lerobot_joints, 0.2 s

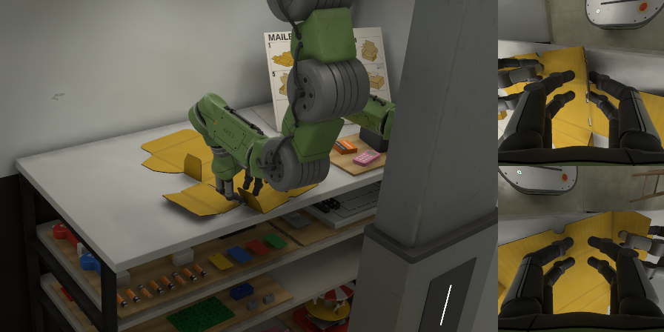R joints -7 -22 26 89 62 -109 -48, 370 -50 37, -1 45 -89, -1 89 45, 20, tips 18 -18 147, 18 18 147, -18 18 147, -18 -18 147. L joints -6 -27 36 82 61 -107 -50, 371 53 37, 0 -45 -89, -1 89 -45, 18, tips 18 17 146, 18 -17 146, -18 -17 146, -18 17 147. Torso joints 816. Base. Camera -706 965 826, 68 -58 -45, -62 -78 8
{"right_j1.pos": -6.6, "right_j2.pos": -21.9, "right_j3.pos": 26.0, "right_j4.pos": 89.0, "right_j5.pos": 61.9, "right_j6.pos": -109.5, "right_j7.pos": -48.1, "right_grip.pos": 16, "right_thumb_x.pos": 18.3, "right_thumb_y.pos": -18.0, "right_thumb_z.pos": 146.6, "right_index_x.pos": 18.4, "right_index_y.pos": 18.1, "right_index_z.pos": 146.7, "right_middle_x.pos": -18.4, "right_middle_y.pos": 18.1, "right_middle_z.pos": 146.7, "right_ring_x.pos": -18.4, "right_ring_y.pos": -18.3, "right_ring_z.pos": 146.8, "left_j1.pos": -6.1, "left_j2.pos": -27.2, "left_j3.pos": 36.1, "left_j4.pos": 82.1, "left_j5.pos": 60.7, "left_j6.pos": -106.6, "left_j7.pos": -49.8, "left_grip.pos": 14, "left_thumb_x.pos": 18.5, "left_thumb_y.pos": 17.1, "left_thumb_z.pos": 146.2, "left_index_x.pos": 18.4, "left_index_y.pos": -16.9, "left_index_z.pos": 146.2, "left_middle_x.pos": -18.4, "left_middle_y.pos": -16.9, "left_middle_z.pos": 146.2, "left_ring_x.pos": -18.4, "left_ring_y.pos": 17.1, "left_ring_z.pos": 146.5, "t1.pos": 816.2, "forward.pos": 0.0, "left.pos": 0.0, "turn_left.pos": 0.0}

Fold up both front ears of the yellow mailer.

{"right_j1.pos": -3.9, "right_j2.pos": -23.1, "right_j3.pos": 27.9, "right_j4.pos": 92.5, "right_j5.pos": 65.9, "right_j6.pos": -116.7, "right_j7.pos": -44.9, "right_grip.pos": 16, "right_thumb_x.pos": 18.3, "right_thumb_y.pos": -18.0, "right_thumb_z.pos": 146.5, "right_index_x.pos": 18.4, "right_index_y.pos": 18.0, "right_index_z.pos": 146.8, "right_middle_x.pos": -18.4, "right_middle_y.pos": 18.0, "right_middle_z.pos": 146.8, "right_ring_x.pos": -18.4, "right_ring_y.pos": -17.9, "right_ring_z.pos": 147.0, "left_j1.pos": -3.2, "left_j2.pos": -29.6, "left_j3.pos": 40.0, "left_j4.pos": 84.4, "left_j5.pos": 64.2, "left_j6.pos": -113.3, "left_j7.pos": -47.2, "left_grip.pos": 14, "left_thumb_x.pos": 18.5, "left_thumb_y.pos": 16.9, "left_thumb_z.pos": 146.1, "left_index_x.pos": 18.4, "left_index_y.pos": -16.4, "left_index_z.pos": 146.1, "left_middle_x.pos": -18.4, "left_middle_y.pos": -16.4, "left_middle_z.pos": 146.2, "left_ring_x.pos": -18.4, "left_ring_y.pos": 17.0, "left_ring_z.pos": 146.6, "t1.pos": 814.0, "forward.pos": 0.2, "left.pos": -0.1, "turn_left.pos": 0.0}
